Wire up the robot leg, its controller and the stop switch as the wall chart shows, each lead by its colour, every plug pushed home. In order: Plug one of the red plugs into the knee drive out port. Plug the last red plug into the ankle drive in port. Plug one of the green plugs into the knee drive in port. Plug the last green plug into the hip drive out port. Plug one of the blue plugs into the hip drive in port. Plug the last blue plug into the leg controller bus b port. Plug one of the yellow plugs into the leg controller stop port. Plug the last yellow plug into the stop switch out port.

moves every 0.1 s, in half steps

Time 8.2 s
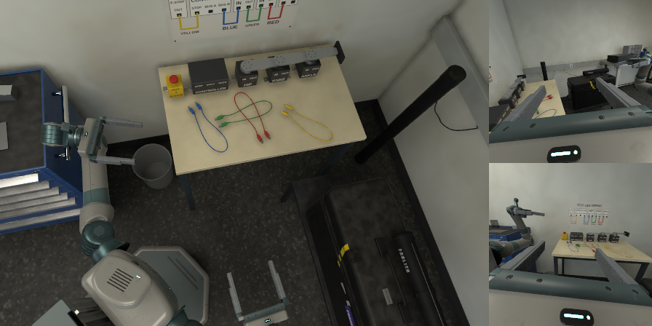C570 R526781263471507595595511529128e575851172 L431768360600507496497492400128e363843389

R498498499 L498498499
L498496499
R499492497e500494500 L498492499e502494501
R499484497e499488502 L499484497e502488501
R499476497e499478502 L499476497e503480499
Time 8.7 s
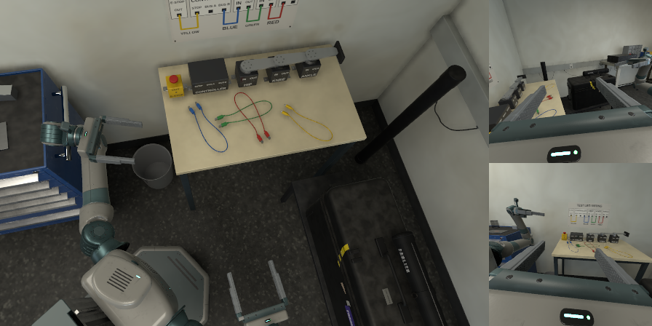C570 R526780263471507595595511528128e575850172 L431766361600507496497492400128e363842389

R499468497e499470502 L499468497e503470499
R498460499e499462502 L498460499e502462501
R498450499e500452500 L498450499e500452500
R498442499e500444500 L498442499e500444500
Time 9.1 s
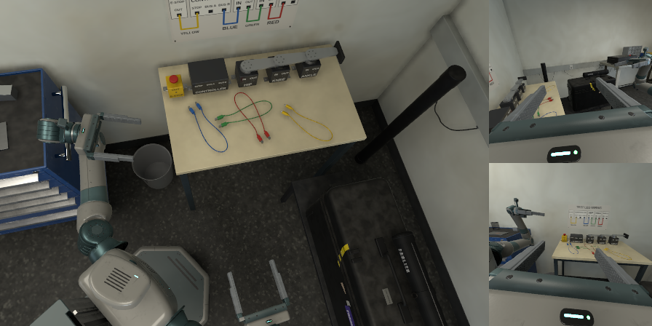C570 R526774263471507595595511528128e575844172 L431760361600507496497492400128e363836389

R499434497e503436499 L497434496e497436501
R499432497e503434499 L497432496e497434501
R499434497e503436499 L499434497e497436501
R497438498e500440500 L498438499e500442500
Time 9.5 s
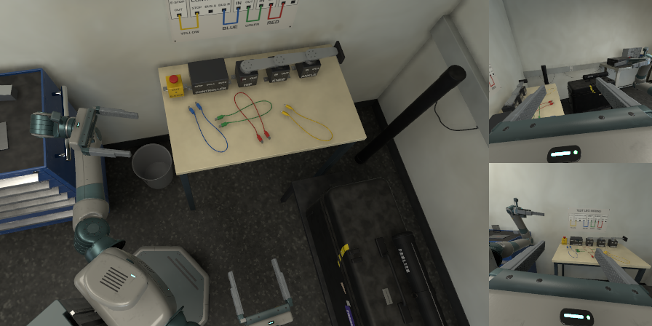C570 R526763263471507595595511528128e575834172 L431750360600507496497492400128e363826389

R497438498e500442500 L499438497e502442501
R498436499e500440500 L499436497e502440501
R499436497e501440503 L499436497e502440501
R499440497e501444503 L499440497e503444499
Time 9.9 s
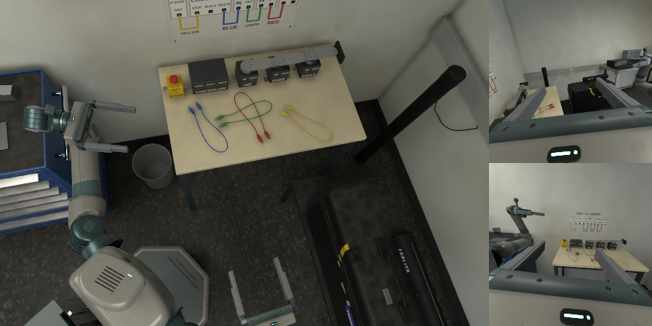C570 R526754263471507595595511528128e576824172 L431740360600507496497492400128e363816389

R498442499e501446503 L498442499e503444499
R498440499e500444500 L498440499e502444501
R498442499e499444502 L497440498e502444501
R497438496e500442500 L497438496e502442501
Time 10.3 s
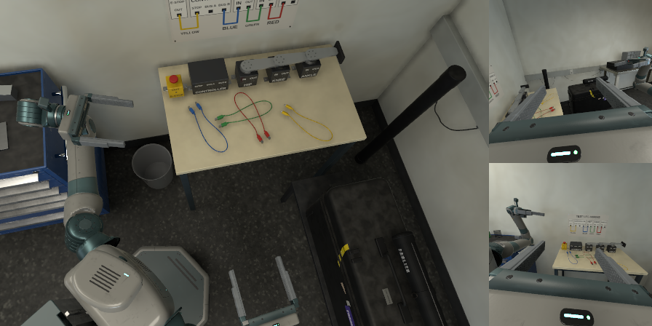C570 R526745263471507595595511528128e576815172 L431731361600507496497492400128e363807389

R497440496e499444502 L497440496e503444499
R499438497e499442502 L499438497e503442499
R498438499e499440502 L498436499e502440501
R498434499e502438501 L498434499e502438501
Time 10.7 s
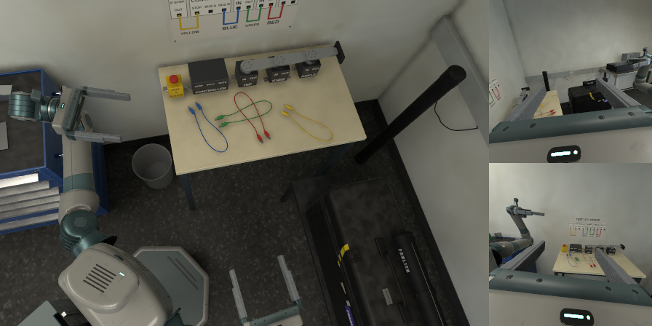C570 R526735263471507595595511528128e575806172 L431721361600507496497492400128e363798389

R498436499e502440501 L498438499e502440501
R499440497e502442501 L499440497e502444501
R499446497e499450502 L499446497e502450501
R499444497e499448502 L499444497e500446500
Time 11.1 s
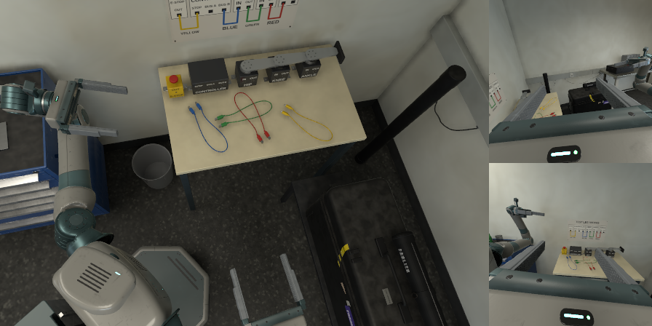C570 R526726263471507595595511528128e576796172 L431712361600507496497492400128e363788389

R499444497e499448502 L497444496e503446499
R497440498e499442502 L497440496e502444501
R497438498e500442500 L497438498e502442501
R497440498e499442502 L498440499e503444499
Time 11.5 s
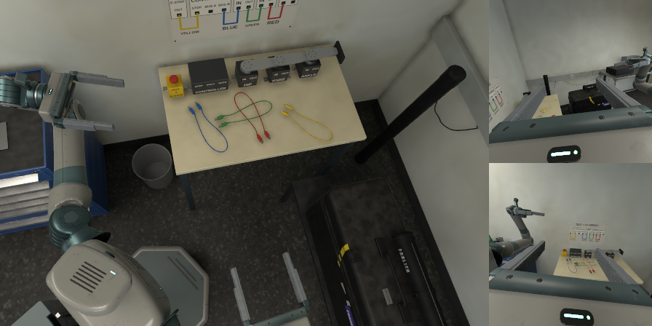C570 R526717263471507595595511528128e576787172 L431703360600507496497492400128e363780389

R499438497e499440502 L498436499e502440501
R499438497e501442503 L499438497e502440501
R499440497e501444503 L499440497e502444501
R499442497e499446502 L499442497e502446501
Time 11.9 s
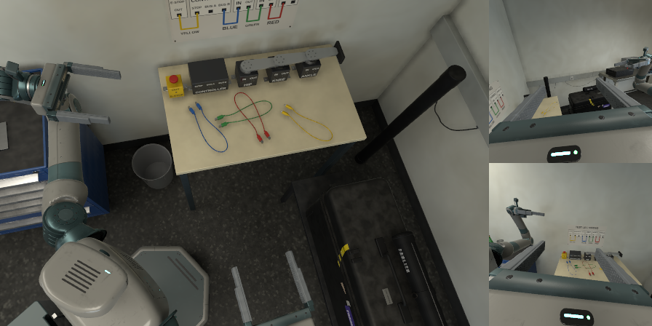C570 R526707263471507595595511528128e576778172 L431694361600507496497492400128e363770389

R497442498e499444502 L497440496e503444499
R497438498e500440500 L497436498e502440501
R497440498e499442502 L497440498e503444499
R499438497e502440501 L498438499e502442501
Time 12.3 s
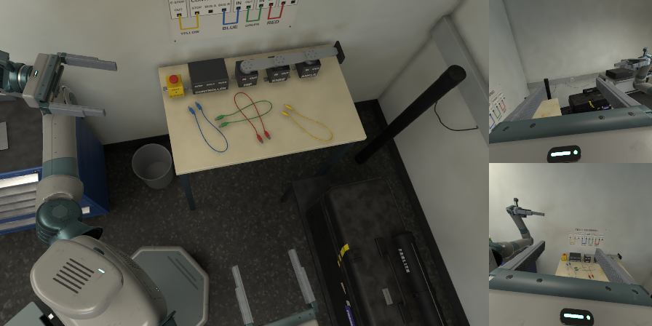C570 R526698263471507595595511528128e576769172 L431684361600507496497492400128e363761389

R499442497e501446503 L499444497e502448501
R499444497e501448503 L499446497e502448501
R499446497e499450502 L499446497e503450499
R499448497e499452502 L497446496e504450500
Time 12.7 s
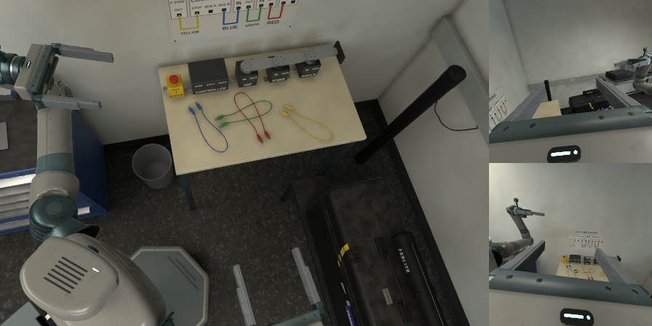C570 R526690263471507595595511528128e576760172 L431676361600507496497492400128e363752389

R497450496e498454503 L497448496e504452500
R497456498e497462505 L497456496e507460499
R497462498e497468505 L498464499e505468498
R498472499 L498472499e507474499
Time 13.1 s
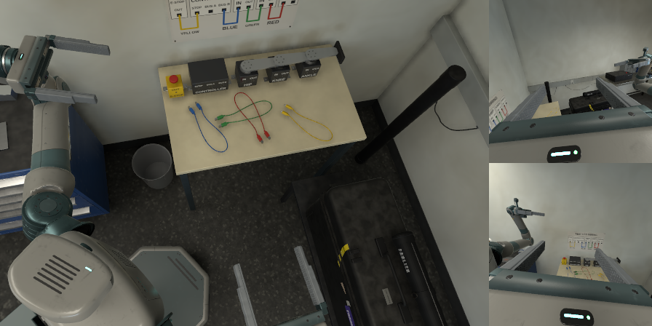C570 R526683263471507595595511529128e575753172 L431669360600507496497492400128e363745389

R499482497 L498482499e504484500
Le502492501
hold
hold
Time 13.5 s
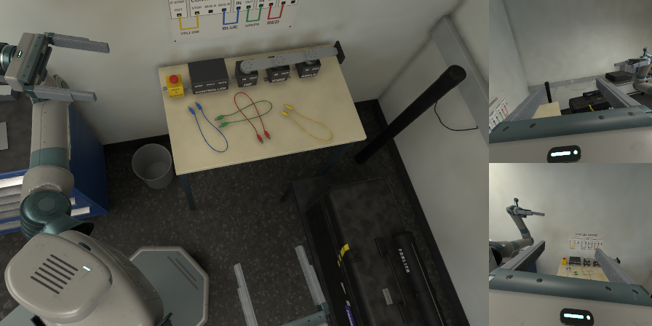C570 R526682263471507595595511528128e575751172 L431668361600507496497492400128e364743389

hold
hold
B501499501
B505496505
B510490511
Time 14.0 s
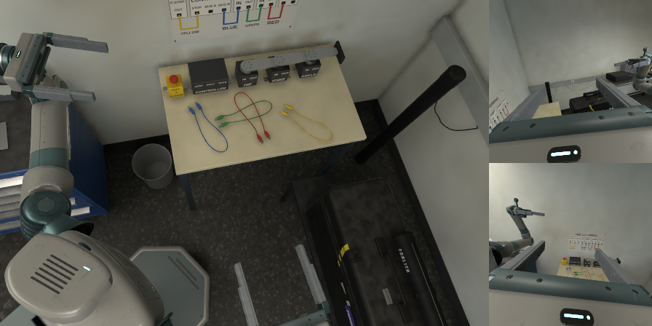C570 R526681264470507595595511529128e576751173 L430668361600507497498492400128e364743389

B516484518
B522479524
B528474529
B533470534
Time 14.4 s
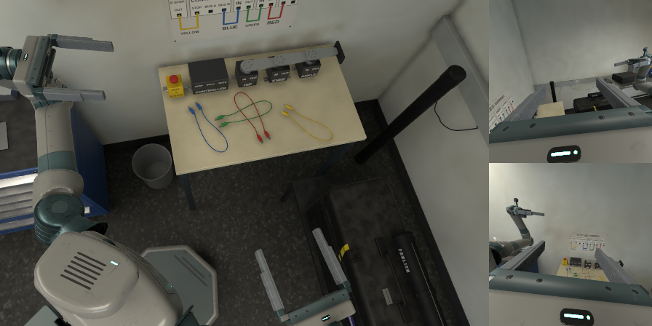C570 R536681271464507593593511535128e592751184 L435668362600507503504492400128e366743385

B538466540
B542462545
B546459548
B549456551
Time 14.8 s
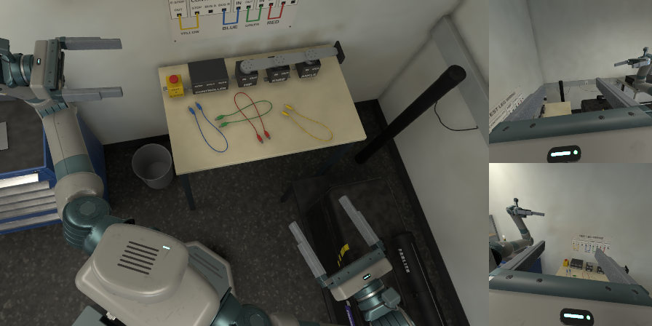C570 R556681290451507587587511548128e620751209 L442668365598507518518492402128e370743379

B551454554
B553453556
B554452557
L497498498 B555452557
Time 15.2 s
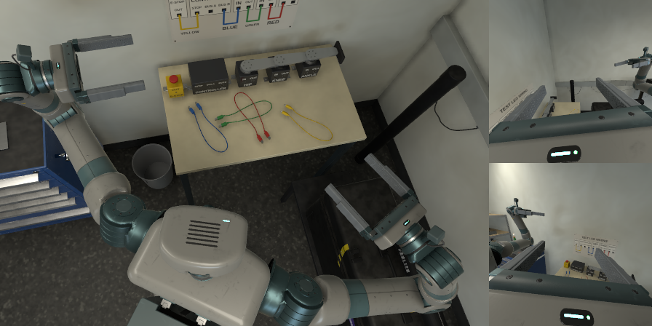C570 R576681315437507577578511562128e651751244 L451668370594507534534492406128e377743372

B555452557
B554453556
B552454555
B549456552
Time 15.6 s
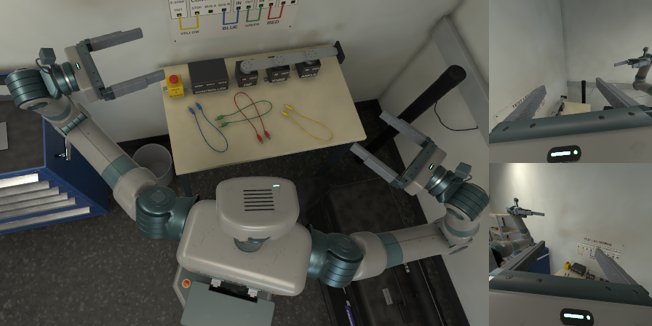C570 R590682342425507566566511574128e677751286 L458668376587507549549492413128e384743366

B546458549
B542461545
B539465541
B534469536
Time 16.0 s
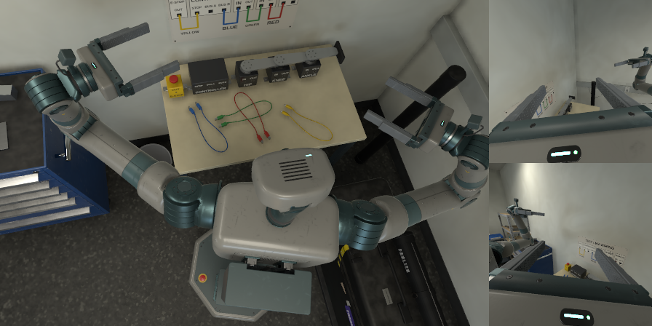C570 R598682365417507556556511582128e692751322 L463668382580507559560492420128e391743362

B529474530
B523479524
B517484519
B511489513
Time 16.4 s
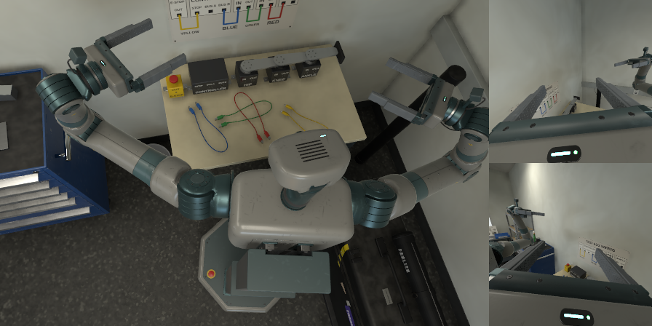C570 R601682377414507550551511585128e698751343 L465668385576507564565492424128e396743360

B505494506
hold
hold
hold
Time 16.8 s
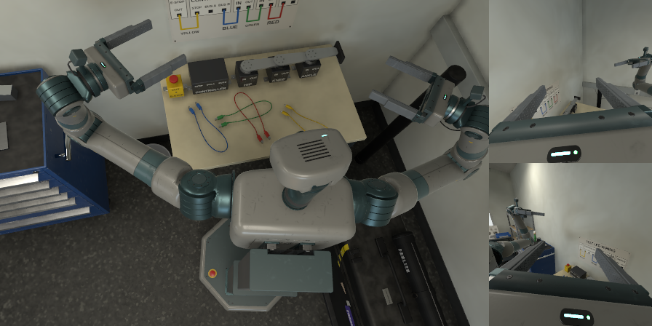C570 R601681378413507550550511586128e699751346 L465668384575507565566492425128e396743360

hold
hold
hold
hold
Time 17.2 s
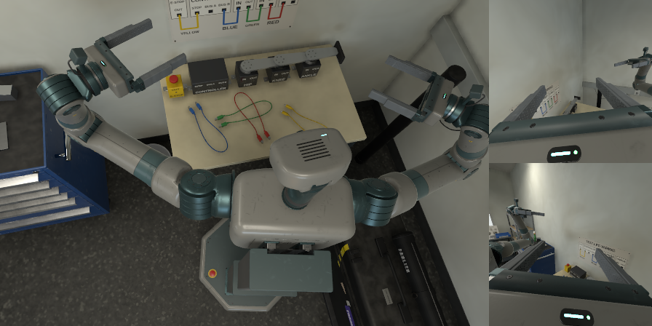C570 R601681379413507550550511586128e699751346 L465668385576507565565492425128e396743360

hold
hold
hold
hold
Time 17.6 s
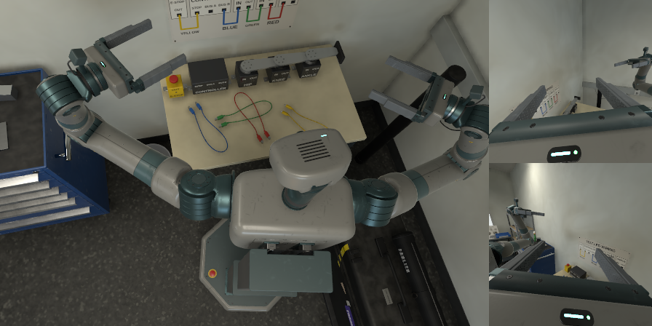C570 R601681378413507550550511586128e699751346 L465668385576507565566492425128e396743360

R500508500493498501492 L509506496497504498491
R496520503482496504483 L518514492494510494483
R492540507468492507500 L535528487488520489500
R488558509454488509492 L547542481482528483491
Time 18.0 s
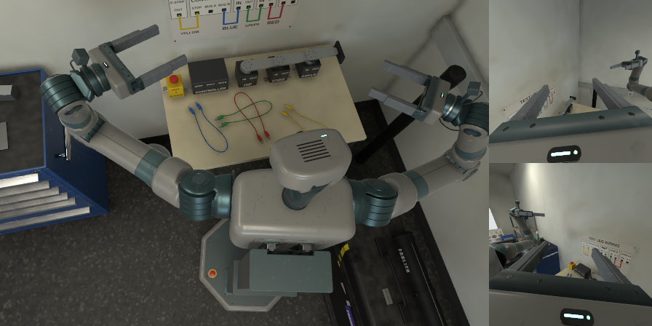C570 R600685379412510546548521585103e699752346 L468671384580507560560486421102e398745361

R482580511437482510500 L562556471473540475500
R479598509420476512492 L571566460465548469492
R474612501406472512500 L571570443458558460500
R471618491399468512492 L563566428451562452491e605646525
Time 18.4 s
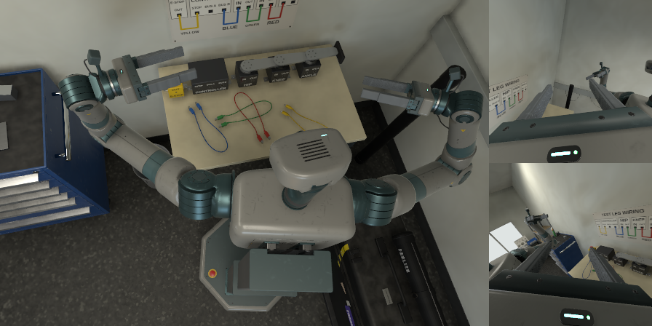C570 R597701381406521528534559573087e697759344 L479681378593500537534462414085e408760367

R469618478396464510500 L547556416446564445500
R468614466393462506491e476558493 L529544411444564441492
R470606456393458506500e473556494 L503530412440562436500
R471600445392454504492e470558497 L480516418440560432491
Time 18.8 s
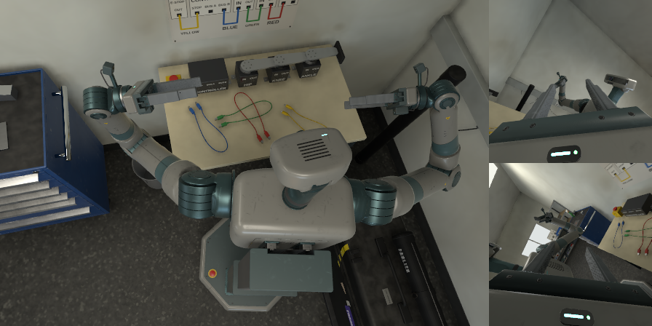C570 R592719377403522493519592533070e694768342 L484688365596475508489433427068e425785366

R475590438392448504500 L453506428438554426500
R480580434394444505492 L433498439437548424491
R485568432394438505500 L413496455438542422500
R492556433398432507492 L397496472438536422492e604608384
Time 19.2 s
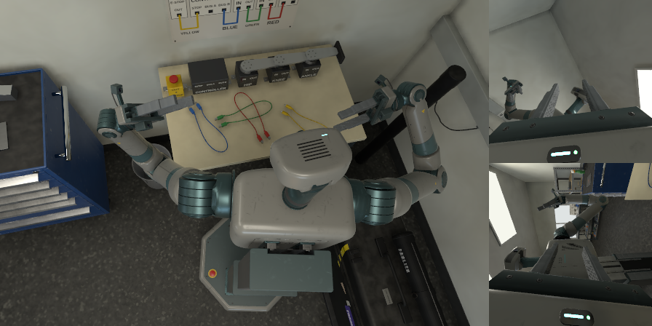C570 R589732367411504455514597481054e689778341 L474688357579439500444428460051e443808352

R499542437399426512500 L381504488441530421500
R507532447401420518492 L371512501443522422491
R517522466402416528500 L364524513444516425500
R524514486404416536491e393606490 L360534520444510427492e557552349
